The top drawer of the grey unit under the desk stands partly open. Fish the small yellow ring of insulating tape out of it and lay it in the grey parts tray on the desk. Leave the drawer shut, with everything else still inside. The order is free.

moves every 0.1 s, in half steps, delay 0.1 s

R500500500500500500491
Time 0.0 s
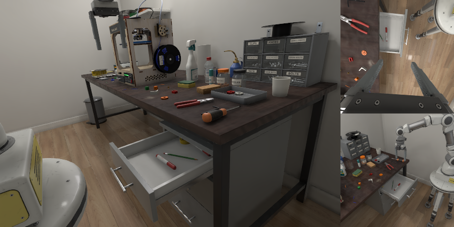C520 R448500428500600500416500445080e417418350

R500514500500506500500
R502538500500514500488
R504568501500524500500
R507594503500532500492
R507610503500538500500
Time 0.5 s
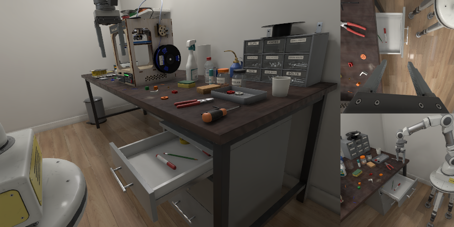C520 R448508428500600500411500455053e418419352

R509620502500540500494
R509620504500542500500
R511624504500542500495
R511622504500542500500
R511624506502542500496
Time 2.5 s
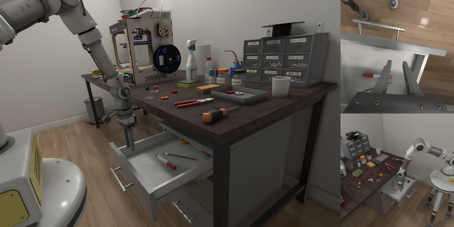C520 R448604426500600500441500581031e425462397

R486568491
R481548490502502500500
R476524485
R462506476
R452500467
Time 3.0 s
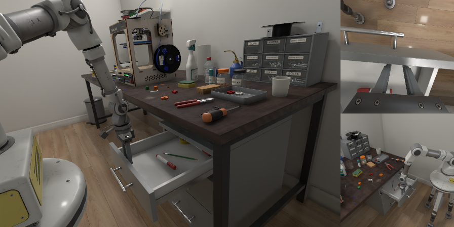C520 R444617423500600500445500584031e427472401

R433500455
R426500451
R430500452
R442500459
R466500477
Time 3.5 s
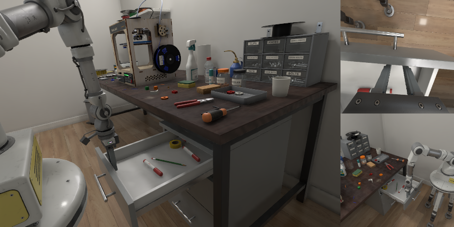C520 R429617413500600500445500584031e424469401

R483500489
hold
hold
R518496515503498495500
R540492532509496486503
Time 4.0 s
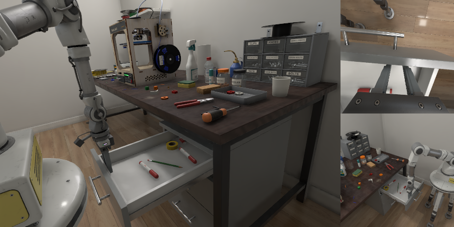C520 R426617412500600500445500584031e423468401

R568488557515492476503
R583486570520490471500
R591484580524490468500
R593484578524490468500
R593484580526490468500
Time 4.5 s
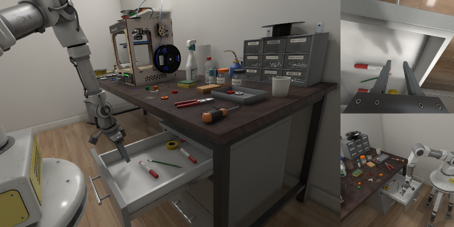C520 R444614426521597516440500580034e419468402

R598484581526490470503
R596486582526490470500
R594484582526490470500
R589486579526490470500
R586484575527490472500
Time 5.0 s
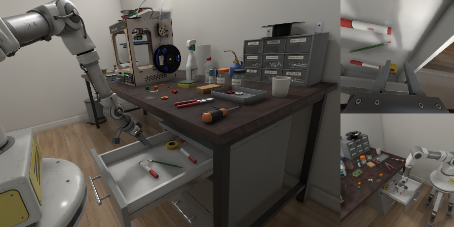C520 R467610446542583538433500574037e421475404

R570488560522492479500
R551492544517494484500
R528496525
hold
R500498500502500500500
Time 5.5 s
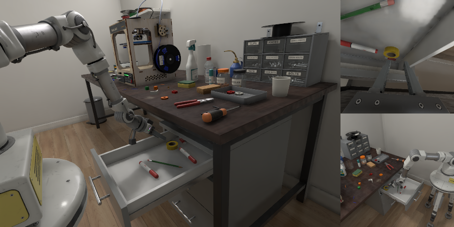C520 R481608458550570551429500570037e425484405

hold
hold
R500500500
R506506507
R516516517
R528526527
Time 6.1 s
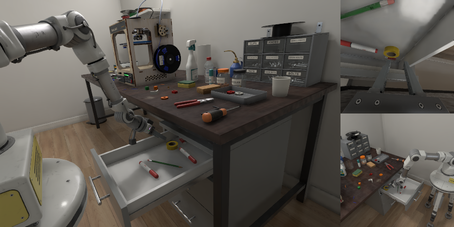C520 R481608458551569551429500570037e426484405

R536532535
R534536534
R526536527
R518534517
R510532510
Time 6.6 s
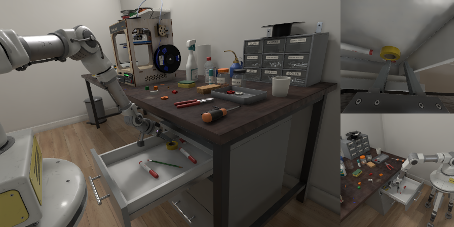C520 R488616465551570551429500571037e429495406

R505528505
R500518502
R500508502
R500502500
hold
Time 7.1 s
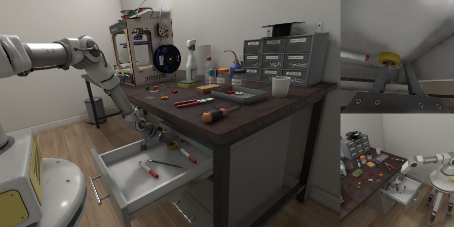C520 R490621467551569551429500571037e430501406

hold
R500500500500500500474
hold
hold
hold
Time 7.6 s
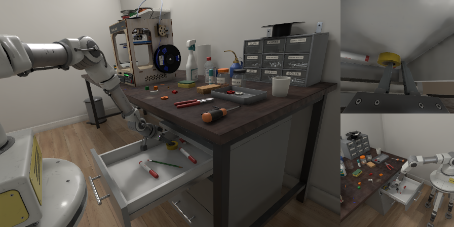C520 R490621467551569551429500571018e430501406

hold
R500500500500500500493
R500500500500500500504
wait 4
R495478495
R485460487
R462466465
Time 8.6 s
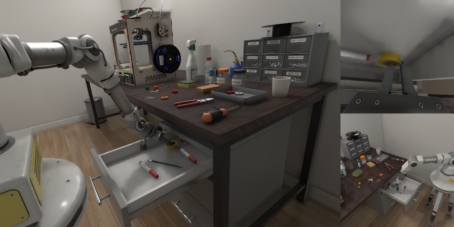C520 R489619466551569551429500571016e430500406

R442488441
R440474421e483440496
R451440417e491416488
R464414420
R473406424
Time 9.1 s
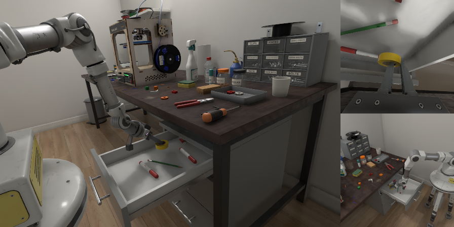C520 R477609450551569551429500570016e426485405

R480398429
R485396432
R487394433
R490392435
R495390438
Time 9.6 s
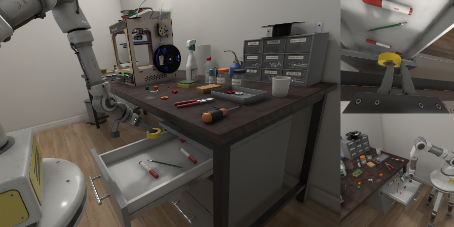C520 R472584433550570551429500570016e424459396

R501390440
R517392447
R535394453
R558400465
R579410477
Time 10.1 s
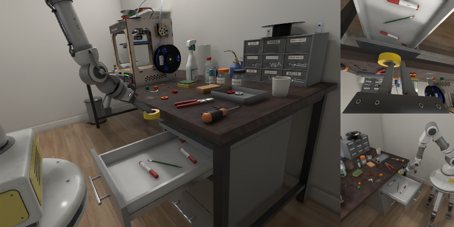C520 R476557419550570551429500570016e422433375

R597428495
R610444509
R617460520
R620472525
R619484531
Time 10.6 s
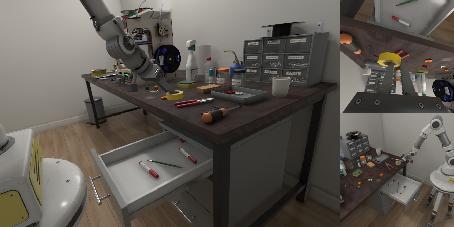C520 R501542420550570551429500571016e431426360

R619490538
R617496540
R618500542
R616506544
R617508546
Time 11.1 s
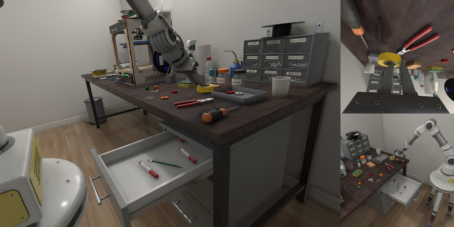C520 R530541429550570551429500571016e450434358

R615512549
R613514549
R609516550
R602516545
R582514537
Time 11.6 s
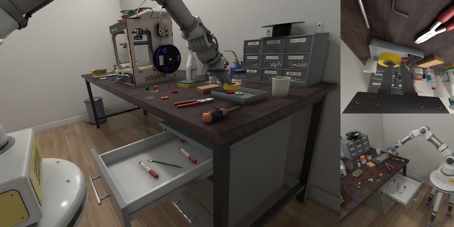C520 R558544440550570551429500571016e473454355

R562512530
R531506520
R510502510
hold
hold
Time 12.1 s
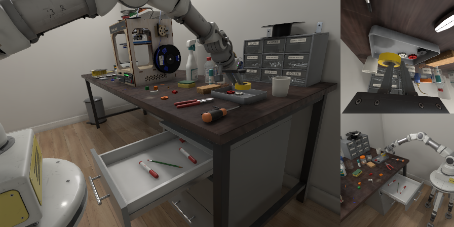C520 R569546445551570551429500571016e481469356

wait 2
R502518500
R504534499
R506546501
R507540503
R505538503
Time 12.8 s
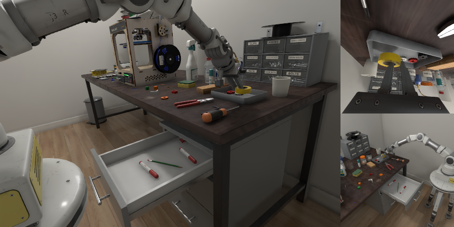C520 R570551445551570551429500570016e482473357

R505530503
R502522502
R502512502500500500514
hold
hold
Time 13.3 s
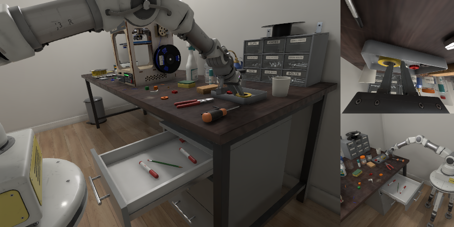C520 R571558446551569551429500570025e483478358

hold
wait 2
R497480497
R491460496
R469442490500502500500
R440444487498504500500
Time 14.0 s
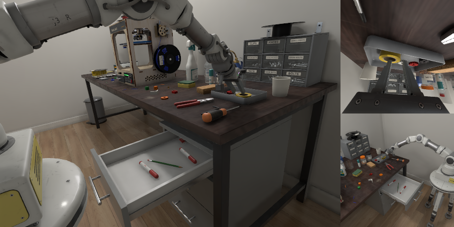C520 R569553445551569551429500571030e482475358

R410450481498504500500
R392460474498506502500
R383474470498506502500
R383482468497506503500
R380492467497506503500
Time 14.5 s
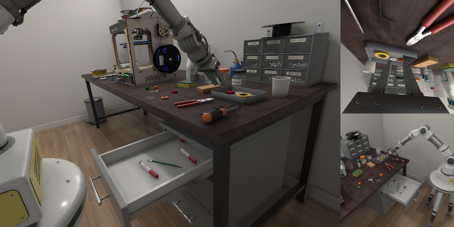C520 R546543439552570548432500573030e465449361

R380496467497508503500
R378504467497506505500
R380508467497506505500
R381514462497506503500
R380516467497506503500
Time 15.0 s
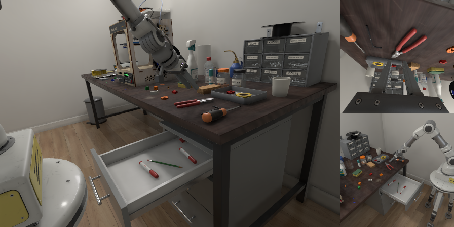C520 R517543431553573544436499577030e439434368

R380520465495506503500
R384520464495506505500
R380526465497506505500
R386528465497506505500
R385532468497506503500
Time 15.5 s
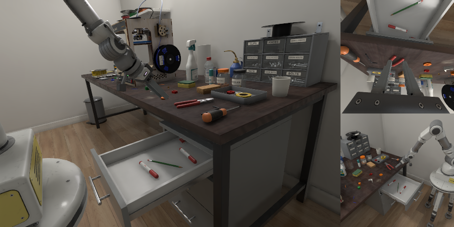C520 R487548422553575540440499580030e414429372

R385534468497506503500
R383540468497504503500
R385544470497504505500
R387550471497504505500
R392554472
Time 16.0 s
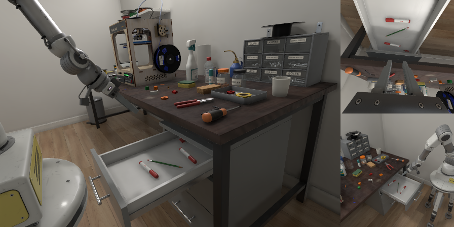C520 R459557415552578536444500583030e391432374

R392562476497502503500
R397568479
R402576482497502503500
R406582484499500504500
R409588487499500504500
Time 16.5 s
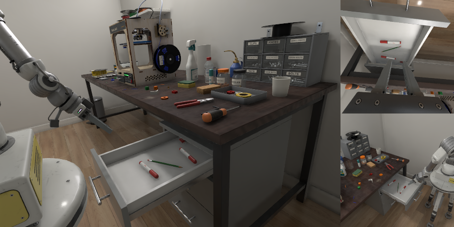C520 R434573409551579533445501584030e369444377

R417592487e423584511
R426592490498500502500e426588508
R437594491
R449592493498500502500
R462590496
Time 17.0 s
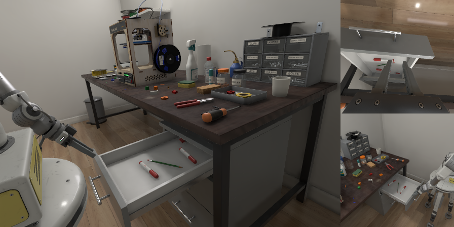C520 R416596407550580532445500584030e350465380

R482580500
R501564506
R519538514
R531516522
R546502531502500500500
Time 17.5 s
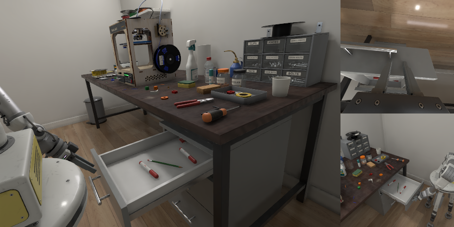C520 R414611408550581532445500584030e347482385

R560500540503500495500
R581500554505500493500
R593500562506500490500
R603500568506500490500
R600498566506498490500
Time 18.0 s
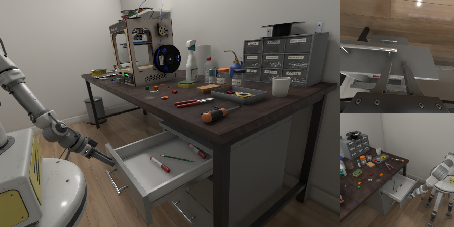C520 R431612419553577534446500584030e359485394

R600498566506500490500
R600498566506500490500
R601500568506500490500
R600500566506500490500
R598500567508500490500
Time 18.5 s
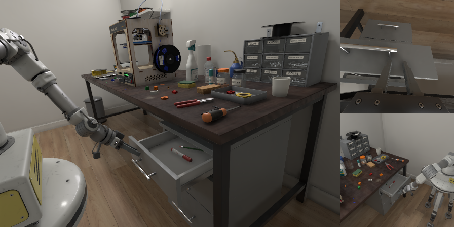C520 R456612435559572538446500584030e374492403

R598500565506500490500
R596500563507500492500
R591500560507500492500
R579498552
R569500546
